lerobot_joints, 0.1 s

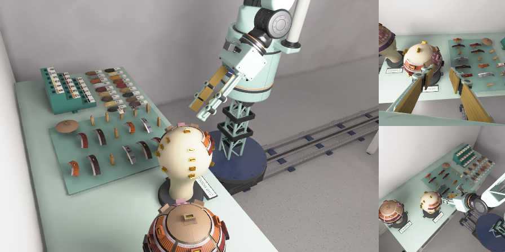R joints -52 39 133 65 -35 -4, 582 422 288, 62 -4 -78, -16 -98 -8, 52. Torso joints 227. Camera 1040 1067 788, -44 -68 -59, -87 49 8
{"j1.pos": -52.1, "j2.pos": 39.3, "j3.pos": 133.0, "j4.pos": 65.1, "j5.pos": -34.9, "j6.pos": -4.3, "grip.pos": 29, "t1.pos": 227.1}

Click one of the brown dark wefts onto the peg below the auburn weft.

{"j1.pos": -44.4, "j2.pos": 37.8, "j3.pos": 133.1, "j4.pos": 58.1, "j5.pos": -26.8, "j6.pos": -4.7, "grip.pos": 29, "t1.pos": 227.0}
